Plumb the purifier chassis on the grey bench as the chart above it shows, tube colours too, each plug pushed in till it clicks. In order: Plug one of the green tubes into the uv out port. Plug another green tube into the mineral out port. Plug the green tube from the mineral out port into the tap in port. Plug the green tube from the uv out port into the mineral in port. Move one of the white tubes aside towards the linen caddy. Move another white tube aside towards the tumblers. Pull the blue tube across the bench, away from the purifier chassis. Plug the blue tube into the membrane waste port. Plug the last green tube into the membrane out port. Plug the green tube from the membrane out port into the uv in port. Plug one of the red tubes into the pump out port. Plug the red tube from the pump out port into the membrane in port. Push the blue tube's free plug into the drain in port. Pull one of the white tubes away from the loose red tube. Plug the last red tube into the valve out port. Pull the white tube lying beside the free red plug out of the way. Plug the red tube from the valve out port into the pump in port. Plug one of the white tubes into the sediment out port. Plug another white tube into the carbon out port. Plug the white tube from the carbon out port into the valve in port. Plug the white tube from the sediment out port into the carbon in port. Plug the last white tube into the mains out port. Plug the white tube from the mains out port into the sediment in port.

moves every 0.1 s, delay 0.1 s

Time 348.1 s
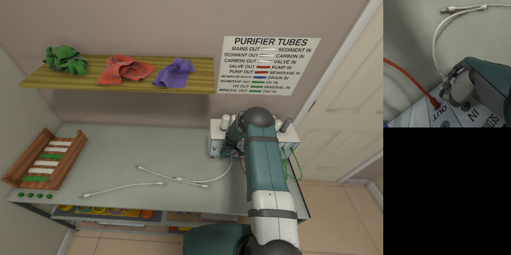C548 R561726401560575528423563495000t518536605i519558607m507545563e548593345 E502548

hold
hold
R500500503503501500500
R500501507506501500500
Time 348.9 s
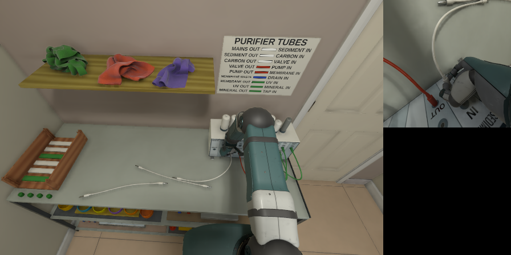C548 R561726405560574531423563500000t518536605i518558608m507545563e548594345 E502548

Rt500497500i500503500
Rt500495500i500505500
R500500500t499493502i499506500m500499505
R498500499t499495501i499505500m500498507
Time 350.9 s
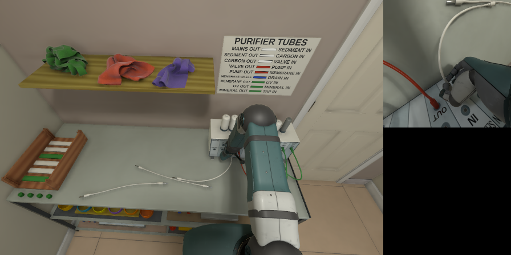C548 R561726400560567543424565504000t518537605i519556607m507543573e548590344 E502548

Ri504481487m500500497
R501500500m500500497
R501501500t502516491i503484490m500500497
Rt501512494i502487493m500500497
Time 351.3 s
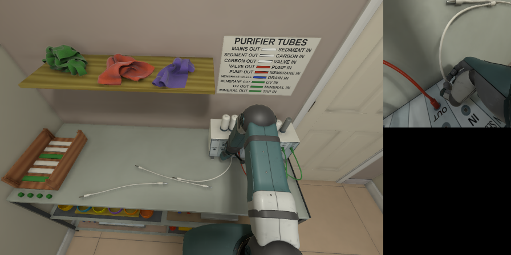C548 R561726400560567543424565504000t518539604i519555606m507543569e548590344 E502548

Rt501509496i502490495m500500497
R500499502i501490495m500500497
R501499504m500500497
R501499507t501511494i502488494m500500497
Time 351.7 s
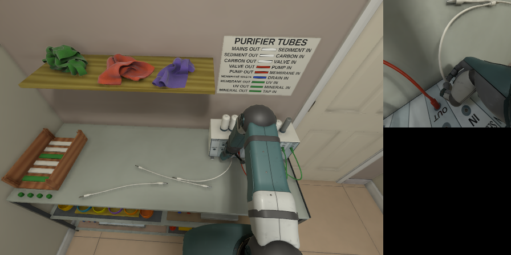C548 R561726400560567543424565504000t518538605i519555607m507544566e548590344 E502548

R501499509t502514492i503486492m500501498
R501499510t502516491i503485490
R501499511t502518489i503483488m500501499
R501499513t502519488i504481487
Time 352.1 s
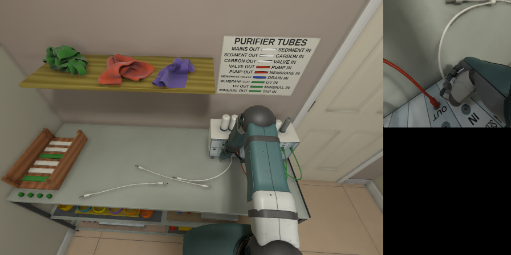C548 R561726402560567543424565504000t518538605i519555607m507544563e548591345 E502548

R501499512t503520487i505480486
R501499511
R501499510
R501499510
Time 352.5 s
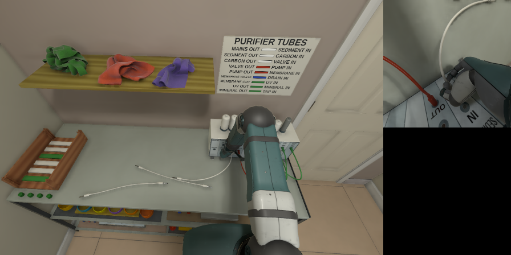C548 R561726404560568543424565504000t519538604i519554606m507545563e548592345 E502548

hold
hold
hold
R501498505t502518490i504484489m500500501
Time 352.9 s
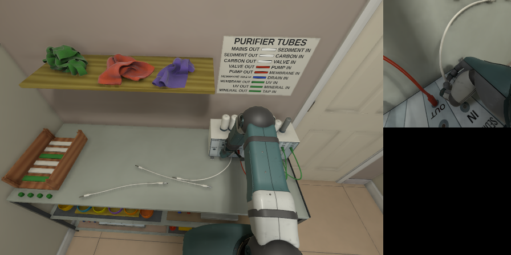C548 R561726404560568543424565504000t519538604i519554606m507545562e548592345 E502548

R501498501t500508496i501494495m500499505
R501499501t499496502i499506500m500498508
R500498501t499491502i498510501m500499507
R495492497500499500500t499489503i498511502
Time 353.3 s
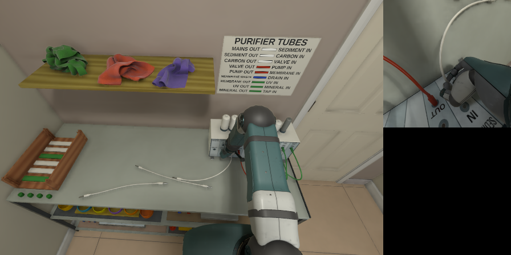C548 R561726403560567543424565504000t518537605i519557606m507543568e548591344 E502548

R488485491500500501500t500492501i499508501m500500502
R477482485502506504500t500498500i500502500m499500504
R467483483504513508500
R461492482505519512500
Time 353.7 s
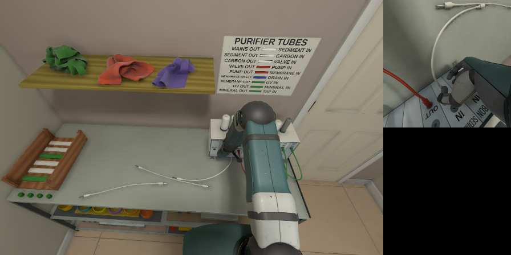C548 R554720399560569542422562509011t518528607i517566608m506543573e545585343 E502548

R458501482505522514500
R457506481505523516500
R457506481505523517500
R457507481504523518500
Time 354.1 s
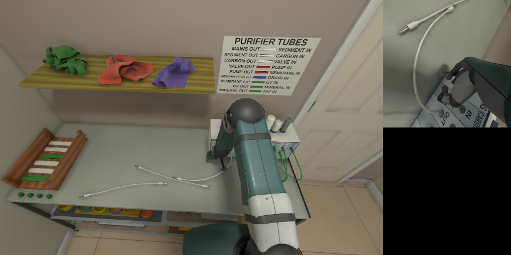C548 R537721391556578529419543539010t518529606i518566608m506543574e536581341 E502548

R457507481504523519500
R457508481503522520500
R457508481502521520500
R457508481501520521500
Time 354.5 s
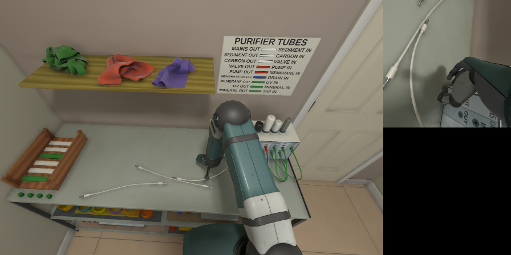C548 R519724383540590517428520566010t518529606i518566608m506543574e527583340 E502548

R457507481501520522500
R458507481500519522500
R458508480499519523500
R458508481498518523500
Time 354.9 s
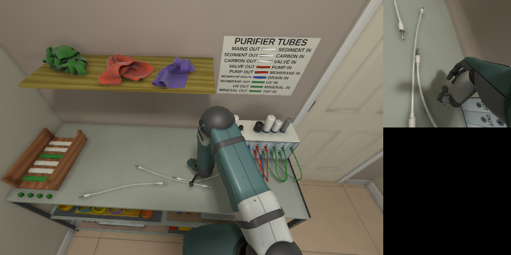C548 R501727375514598510446499584010t518529606i518566608m506543574e517587339 E502548

R458508481497517524500
R458507481496517524500
R459508481495516524500
R459508481494515525500
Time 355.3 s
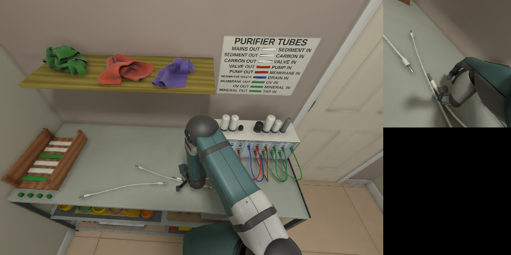C548 R483731367482598505471490595010t518529606i518566608m506543574e506593336 E502548

R460508481493514525500
R464507482493512522500
R469506485493510519500
R476505489495507515500
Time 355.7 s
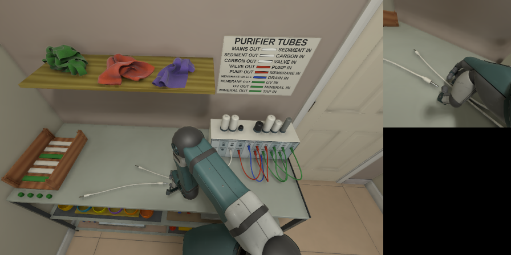C548 R466734359452588503493493600010t518529606i518566608m506543574e496602333 E502548

R483503492496505511500
R491501496
R496501498499501502500
hold
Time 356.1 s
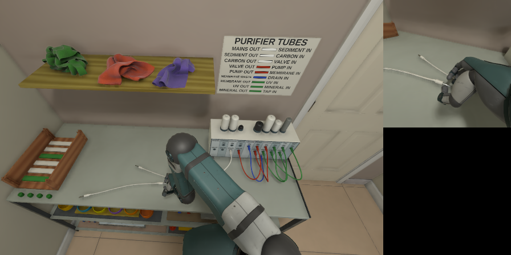C548 R460734357441581502500498600010t518529606i518566608m506543574e491606330 E502548

hold
hold
R495504504500500501500
R489510509500500502500
R484515512500500502500
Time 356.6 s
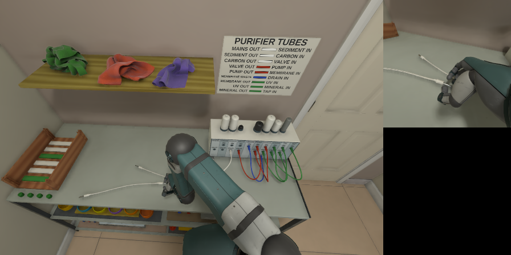C548 R458735357441580502500498600010t518529606i518566608m506543574e491607330 E502548

R484517513500500502500
R487517512
R491515509500500501500
R495513505
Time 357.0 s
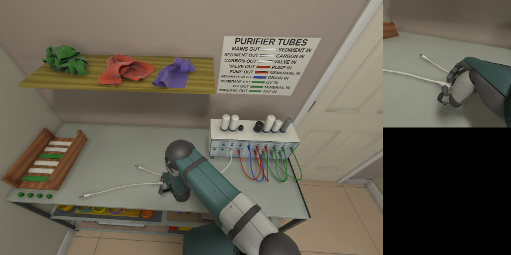C548 R452742362439579502500498600010t518529606i518566608m506543574e490615329 E502548

R498510502t500505500i500495500
R500507500
R501505500t500504500i500495500
Ri501495500
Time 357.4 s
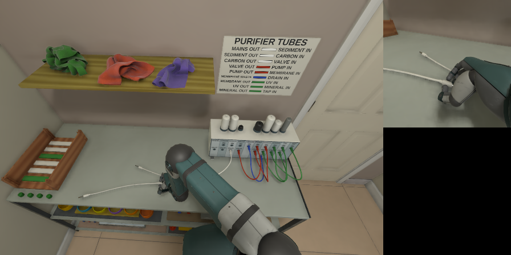C548 R450746364438579502500498600006t518532607i518563608m506543573e489619329 E502548

R500503500t500497500i501495500
Rt499496500i500497500
Rt500506497i501493496m500501499
Rt501516492i503487491m501500497
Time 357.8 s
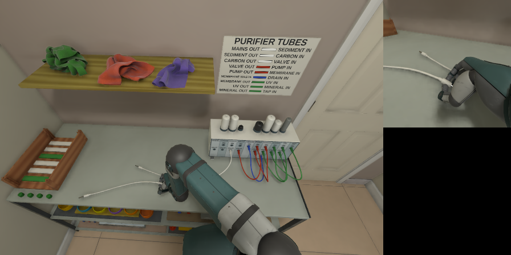C548 R450746364438579502500498600004t518531606i519558608m506543574e489620329 E502548

R501500499t502523488i504482487
R501489500t502520489m500500497
R505478503500502500500i504482489m500500497
R521479513500506501500t501514493i503485492m500500497
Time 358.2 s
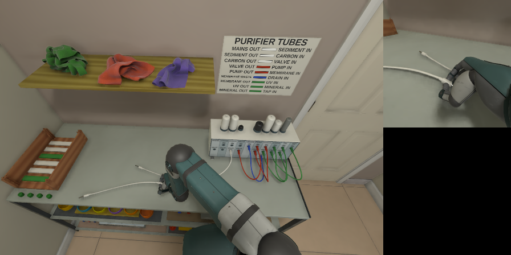C548 R451745363438579502500498600000t519535604i519557607m507544571e490618329 E502548

R539488523500510500500t501513494i503486492m500500497
R550496529500512500500m500500497
R553498532500513500500t501509495i502488493m500500497
R553499532500513500500t501509496i502489494m500500497
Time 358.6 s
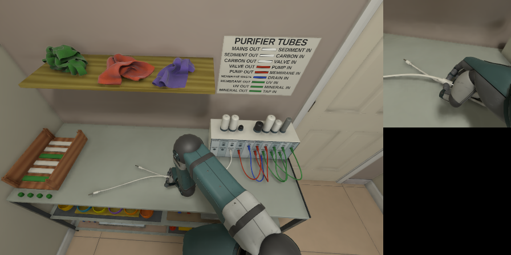C548 R464739372439578509512498599000t518536605i518558608m506544567e498612335 E502548

R552500531500513500500t502511494i503487492
R545505527500511500500t501509496i502489494m500501498
R535511520500508500500i502490494
R520517512t501510496i502488493m500501499
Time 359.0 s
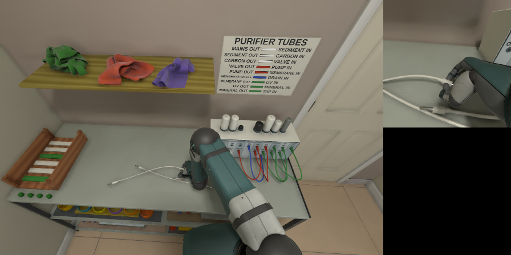C548 R484740384441578520530499595001t518535605i518558608m507544564e511613341 E502548

R509519504500502500500t501507497i502492495
R503512501t501502499i501497499
Rt500499500i500501500
Rt500498500i499502500m500499501
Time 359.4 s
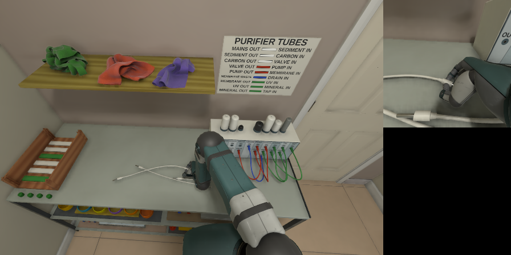C548 R490746387442578522534499594001t518535605i519558608m506545563e515619343 E502548

hold
Ri500500499
R500500501500499498500
R502500503498493490500
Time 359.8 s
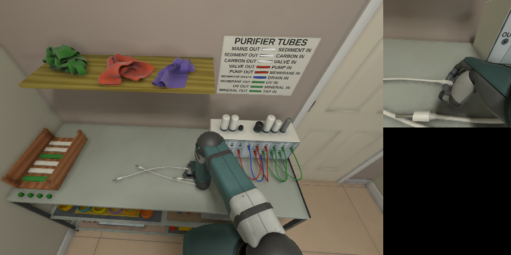C548 R490746388442578522534498594004t518533605i518560608m507544564e515619343 E502548

R504499506495487482500i500499500
R505498508495483477500
R505499509496479476500
R505499509498476475500
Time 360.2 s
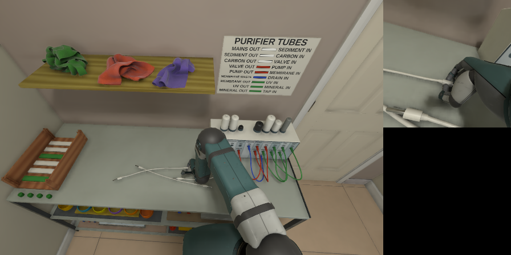C548 R491746389458590510518497598004t518533605i518560608m507544564e515614343 E502548

R505498509500474475500
R505498508503471476500
R504499508505470476500
R504499507508469477500
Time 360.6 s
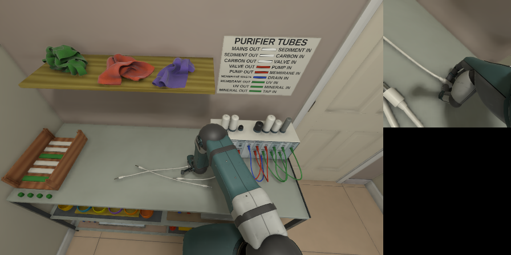C548 R495746392491600501480497598004t518533605i518559608m507544564e516610343 E502548

R504499507510470478500
R504499507513471479500
R504500507515473481500t500498499i499501499
R505500507517477483500
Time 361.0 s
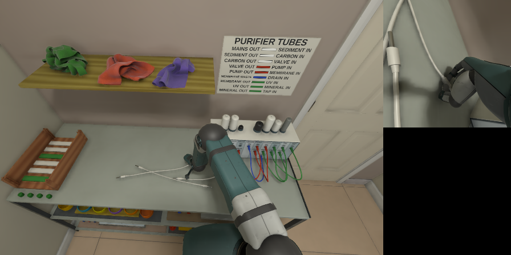C548 R498746396520596517439498580004t518533605i518560608m507544564e516610343 E502548

R505500506517480485500i499502499
R503500503511488490500t500499500
R501500501t500499501i500499499m500500511
R500501500t500504500i501494498m500500508
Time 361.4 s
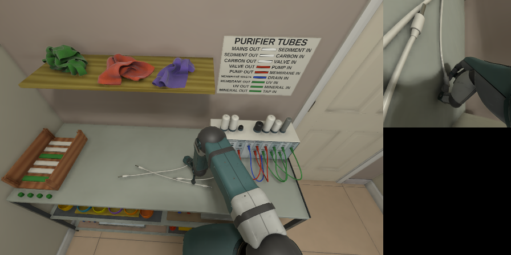C548 R500745400531585544420498559007t518531604i518562607m507544564e515613343 E502548

R500503500500500500500t501508498i502491496m500500503
Rt501510497i502491496m500500497
Rt501510497i501492497
Rt501511495i501491496m500500497
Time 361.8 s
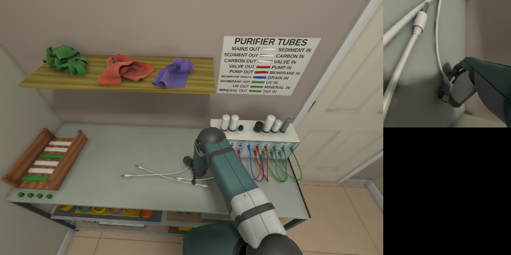C548 R500746400531584545419498559003t518533605i519557606m507544569e515614343 E502548

Rt502513494i502489495m500500497
Rt502515492i503487493m500500497
Rt502516491i503485491m500500497
Rt502518489i503483489m500501498
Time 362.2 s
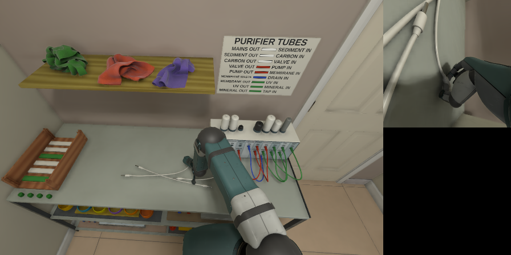C548 R499746400531584545419498559001t518534605i519558606m507543566e515614343 E502548

Rt503519488i504482488m500501498
R501500500t503521487i504480488
R502491498499499498500m500501499
R505481496497497496500t503520488i504481488
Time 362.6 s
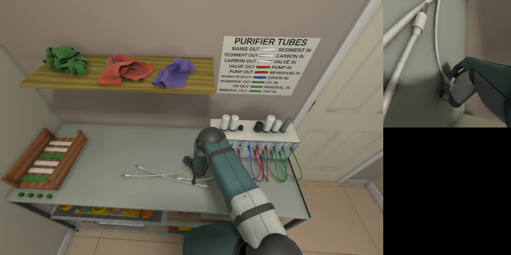C548 R500745399531584544419499559001t518535605i519558607m507544563e515614343 E502548

R512475489493494490500t502516491i503485491m500501499
R519475481487489484500t501512493i502488493
R523478477484486481500t501510495i502490495
R525480476482484481500t502513493i502488493
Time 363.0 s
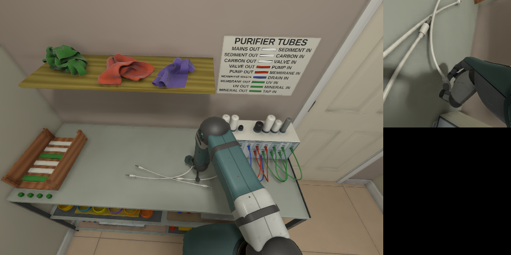C548 R505736394540583538415520548001t518535605i520557607m507546562e516601342 E502548

R529482477481483481500t502515491i501486491
R535483480482482483500t503517490i503484490
R543485489484483485500t503519488i504482488
R549487499487484488500t503521486i504480486
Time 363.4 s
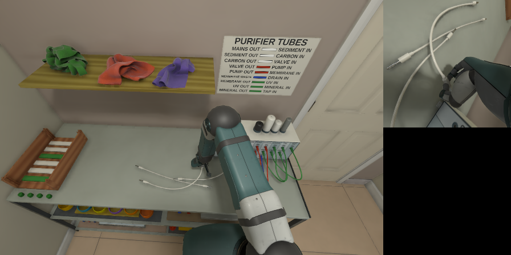C548 R518728384553580530415550518001t518535605i518557607m507546562e521588341 E502548

R553491510492487491500i504481487
R553495518496491494500
R547498522498493495500t503521487
R538500523499495497500t503519489i504482489
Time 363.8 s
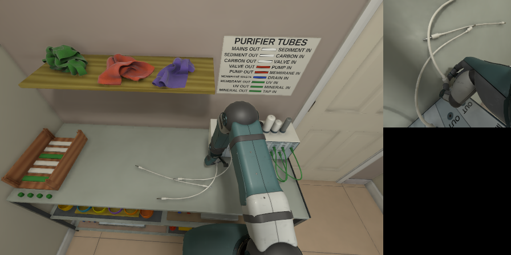C548 R539725389557576531420561498001t518535605i519557607m507546562e533585342 E502548

R524502521500497498500t503518489
R512503518t502514492i503486492m500500499
R505502511t501511494i502490494
R502500506t501509495i502491495
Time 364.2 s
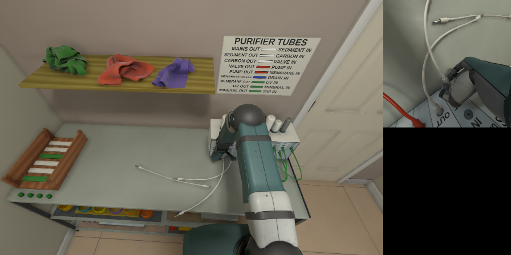C548 R548726397558575533422563495001t518535605i518557608m507546562e540589344 E502548

Rm500500501
hold
hold
hold
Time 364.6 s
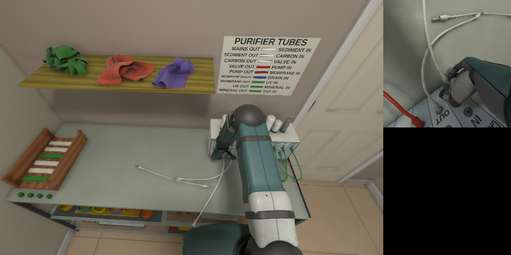C548 R548726398558574533422563495002t518535606i519557608m507546562e540590344 E502548

hold
hold
hold
hold
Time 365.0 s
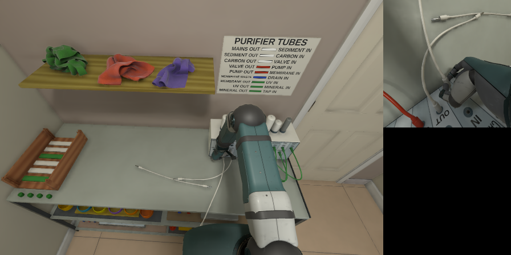C548 R548726398558574533422563495002t518535605i519557608m507546562e540590344 E502548

R500500503
R500500506
R500500506
R500500504
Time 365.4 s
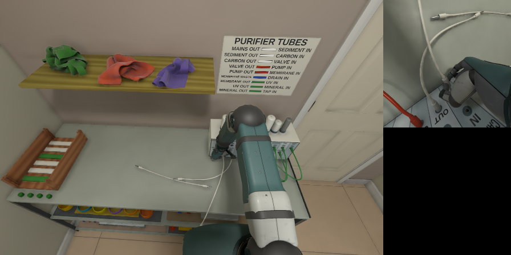C548 R548726400558574533422563495002t518535605i519557608m507546562e540590344 E502548

R500499504
R500500505
R500500505
R500500505
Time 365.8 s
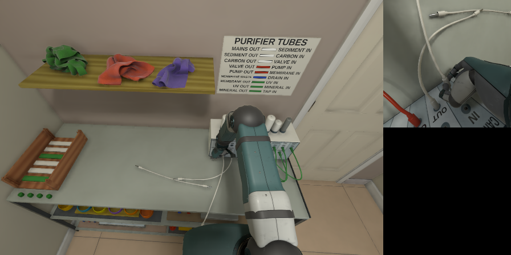C548 R548726401558574533422563495002t518535605i519557608m507546562e540591344 E502548

hold
hold
hold
hold
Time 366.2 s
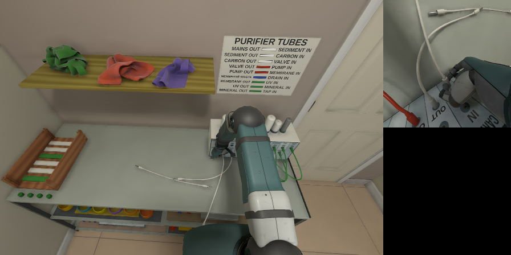C548 R548726402558574533422563495002t518535605i519557608m507546562e540592345 E502548

hold
hold
R501500508502500500500
R501501514503501500500t501507496i501493496
R500501510503501500500t500503499i500497499
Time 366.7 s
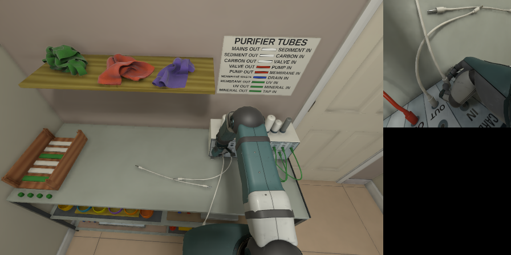C548 R548726404558574534422563496002t518535605i519557608m507546562e541592345 E502548

R500500504t500499500i500501500
R500500500t500496501i500503500
Rt500494501i500505500
R499499500t499493500i499506499m500499505
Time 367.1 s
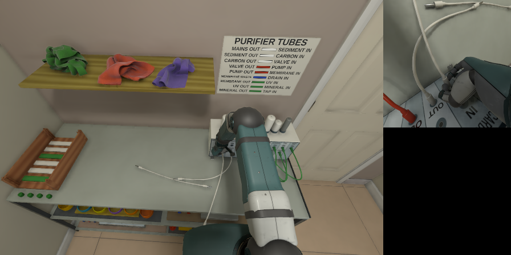C548 R548726406558573536422563498005t519532606i519560608m507546562e541593345 E502548

R499499498500500500500t499497500i499505500m500499506
R498499494503500500500t499500500i499502500m500500506
R499500489506500500500m500500506
R499500487507500500500m500499505
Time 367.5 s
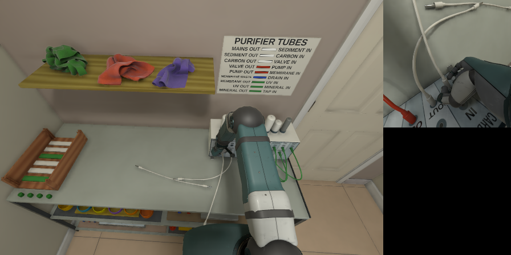C548 R548726404558572538422562500012t518528606i518565608m507545569e540592345 E502548

R500500487506500500500m500499505
R501501492504500500500t500503499i500497499m500499502
Rt500501500i500499500m500500502
R501501500t500503499i500497499m500500499
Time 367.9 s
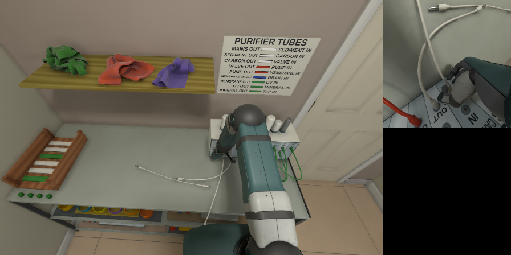C548 R548726401558569543422562505009t518530606i518564607m507544574e540590344 E502548

Rt500499500i500500501m500500501
Rt500505498i501495498m500500499
Rt500503501i501496501m499500501
Rt500503501i501495500
Rt500502501i500496501m500500501
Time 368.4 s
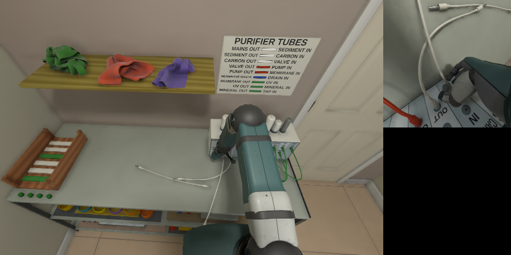C548 R548726401558569543422562505004t518533605i518560607m506544574e540590344 E502548

Rt500502500i500495500
Rt500503500i500495500
Rt500503500i500500499
Rt500504498i501495497m500500499
